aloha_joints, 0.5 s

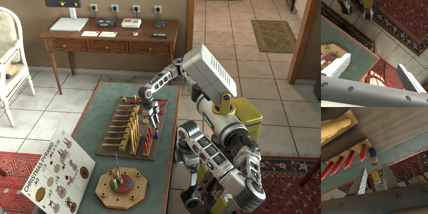R joints 93 95 -104 125 98 -86 -110, 258 -357 915, -20 18 -96, -67 -75 0, 37. L joints 117 60 -79 121 -59 111 -112, 310 230 1150, 0 0 -100, 0 100 0, 110. Torso joints 415. Base. Camera 657 1003 2097, -24 -76 -60, -95 32 -2
[2.043, 1.047, -1.387, 2.114, -1.032, 1.932, -1.951, 1.00, 1.616, 1.655, -1.810, 2.175, 1.712, -1.500, -1.914, 0.34, 0.415, 0.000, 0.000, 0.000]

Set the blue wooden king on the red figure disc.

[2.043, 1.047, -1.386, 2.114, -1.032, 1.932, -1.950, 1.00, 1.576, 1.650, -1.841, 2.177, 1.669, -1.433, -1.906, 0.34, 0.415, 0.000, 0.000, 0.000]
